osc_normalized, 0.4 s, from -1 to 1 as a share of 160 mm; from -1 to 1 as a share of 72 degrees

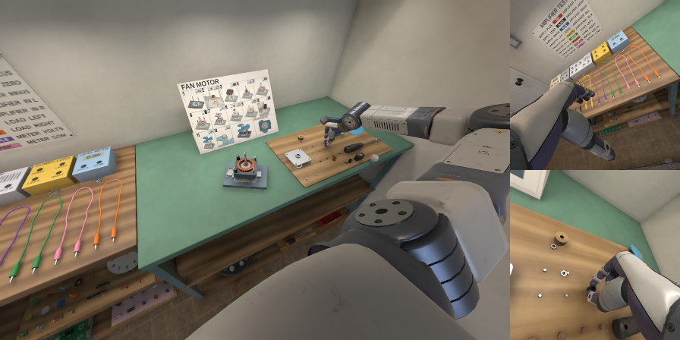R 435 -697 35, 0 0 -100, 81 -59 0, 0, tips 15 35 124, 16 57 125, 7 44 65, -9 40 58, -21 40 53. L 380 400 304, 0 0 -100, -100 0 0, 96, tips 15 12 123, 21 -106 124, 4 -106 125, -13 -107 122, -28 -104 102. Base. Camera 115 -47 531, 55 -40 -73, -59 -81 0

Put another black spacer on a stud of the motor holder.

[0.017, 0.261, 0.290, 0.000, -0.001, -0.031, 1.00, 0.000, 0.000, 0.000, 0.000, 0.000, 0.000, 0.000, 0.004, -0.009, 0.000, 0.007, -0.006, -0.003, 0.006, -0.006, 0.000, 0.000, 0.000, 0.000, 0.000, 0.000, -1.00, 0.000, 0.000, 0.000, 0.000, 0.000, 0.000, 0.000, 0.000, 0.000, 0.000, 0.000, 0.000, 0.000, 0.000, 0.000, 0.000, 0.000, 0.000]
